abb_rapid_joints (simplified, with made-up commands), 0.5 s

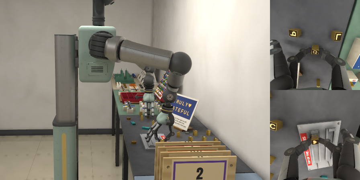R joints 82 27 -113 109 -68 -9 -9, 383 -113 44, -13 -1 -99, -99 0 13, 15, tips 0 -17 144, 23 78 145, 0 15 146, -23 78 145. L joints 87 75 -123 103 -54 -5 22, 396 451 30, -1 -5 -100, 6 100 -5, 17, tips 0 19 145, 23 -99 133, 0 -16 147, -23 -102 130. Torso joints 810. Base. Camera 52 -1687 611, 11 98 -19, 99 -11 2
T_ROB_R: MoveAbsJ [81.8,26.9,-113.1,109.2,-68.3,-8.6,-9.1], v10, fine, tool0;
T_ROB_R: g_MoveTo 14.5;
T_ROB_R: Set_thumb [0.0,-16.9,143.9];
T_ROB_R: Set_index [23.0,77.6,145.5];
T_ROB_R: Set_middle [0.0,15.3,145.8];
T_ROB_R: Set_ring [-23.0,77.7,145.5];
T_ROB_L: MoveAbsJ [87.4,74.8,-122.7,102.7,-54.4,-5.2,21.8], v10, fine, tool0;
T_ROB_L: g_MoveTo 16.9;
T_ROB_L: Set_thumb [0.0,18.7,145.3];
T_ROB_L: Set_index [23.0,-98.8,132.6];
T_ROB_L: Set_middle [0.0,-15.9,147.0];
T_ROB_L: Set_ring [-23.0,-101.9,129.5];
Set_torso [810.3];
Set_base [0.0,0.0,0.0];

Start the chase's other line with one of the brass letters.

T_ROB_R: MoveAbsJ [81.5,27.6,-113.9,111.7,-67.6,-13.2,-7.5], v20, fine, tool0;
T_ROB_R: g_MoveTo 0.1;
T_ROB_R: Set_thumb [0.0,-6.5,139.5];
T_ROB_R: Set_index [23.0,77.6,145.6];
T_ROB_R: Set_middle [0.0,-0.1,139.7];
T_ROB_R: Set_ring [-23.0,77.6,145.5];
T_ROB_L: MoveAbsJ [87.3,74.8,-122.7,102.7,-54.4,-5.2,21.8], v10, fine, tool0;
T_ROB_L: g_MoveTo 0.0;
T_ROB_L: Set_thumb [0.0,6.7,140.3];
T_ROB_L: Set_index [23.0,-90.5,138.8];
T_ROB_L: Set_middle [0.0,2.1,139.1];
T_ROB_L: Set_ring [-23.0,-89.9,138.8];
Set_base [0.1,0.0,0.0];
